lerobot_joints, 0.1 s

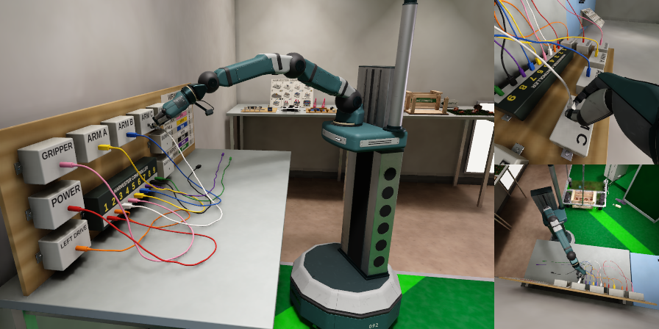R joints -13 57 47 15 -66, 892 169 269, 69 -40 -60, 50 86 0, 3, tips 18 35 124, 16 60 125, 6 45 63. Torso joints 635. Base. Camera 872 1351 491, -24 -92 -31, -97 25 -1
{"j1.pos": -13.1, "j2.pos": 56.6, "j3.pos": 47.2, "j4.pos": 14.8, "j5.pos": -65.8, "grip.pos": 3, "thumb_x.pos": 18.0, "thumb_y.pos": 34.8, "thumb_z.pos": 123.7, "index_x.pos": 15.7, "index_y.pos": 59.7, "index_z.pos": 125.3, "middle_x.pos": 6.0, "middle_y.pos": 45.2, "middle_z.pos": 62.9, "t1.pos": 634.9, "forward.pos": 0.0, "left.pos": 0.0, "turn_left.pos": 0.0}

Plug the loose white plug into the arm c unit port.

{"j1.pos": -12.9, "j2.pos": 56.9, "j3.pos": 46.6, "j4.pos": 15.0, "j5.pos": -65.9, "grip.pos": 0, "thumb_x.pos": 17.8, "thumb_y.pos": 50.5, "thumb_z.pos": 118.4, "index_x.pos": 18.8, "index_y.pos": 41.5, "index_z.pos": 118.2, "middle_x.pos": 6.0, "middle_y.pos": 45.3, "middle_z.pos": 62.9, "t1.pos": 634.9, "forward.pos": 0.0, "left.pos": 0.0, "turn_left.pos": 0.0}
